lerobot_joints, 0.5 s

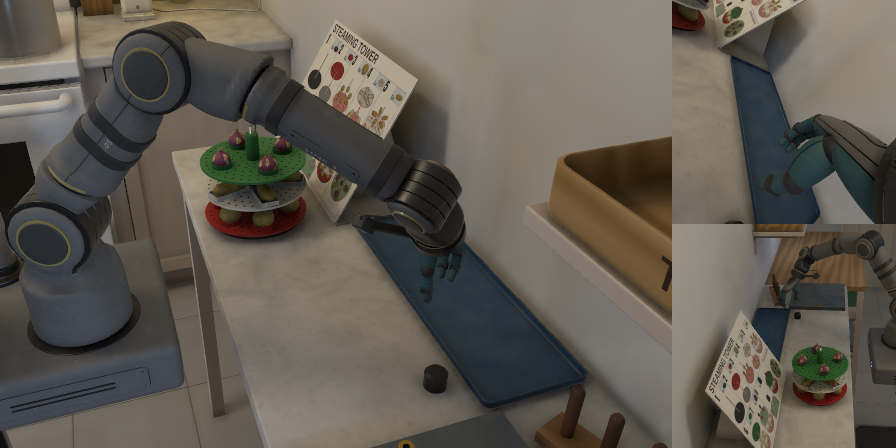R joints 22 31 -14 87 50 61 -97, 515 -168 113, 0 1 -100, 78 63 0, 44, tips 13 11 104, 18 68 105, 3 68 105. Torso joints 524. Base. Camera 145 -779 639, 29 80 -53, 94 -34 1
{"j1.pos": 22.1, "j2.pos": 31.2, "j3.pos": -14.3, "j4.pos": 86.7, "j5.pos": 50.3, "j6.pos": 61.4, "j7.pos": -97.1, "grip.pos": 55, "thumb_x.pos": 12.7, "thumb_y.pos": 10.6, "thumb_z.pos": 104.5, "index_x.pos": 17.6, "index_y.pos": 67.7, "index_z.pos": 105.4, "middle_x.pos": 3.2, "middle_y.pos": 67.6, "middle_z.pos": 105.0, "t1.pos": 523.9, "forward.pos": 0.0, "left.pos": 0.0, "turn_left.pos": 0.0}

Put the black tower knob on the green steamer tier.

{"j1.pos": 32.8, "j2.pos": 45.6, "j3.pos": -13.3, "j4.pos": 75.6, "j5.pos": 50.0, "j6.pos": 70.6, "j7.pos": -114.2, "grip.pos": 55, "thumb_x.pos": 12.6, "thumb_y.pos": 10.5, "thumb_z.pos": 104.1, "index_x.pos": 17.6, "index_y.pos": 67.8, "index_z.pos": 105.4, "middle_x.pos": 3.2, "middle_y.pos": 67.7, "middle_z.pos": 105.0, "t1.pos": 524.0, "forward.pos": 0.0, "left.pos": -0.1, "turn_left.pos": 0.0}
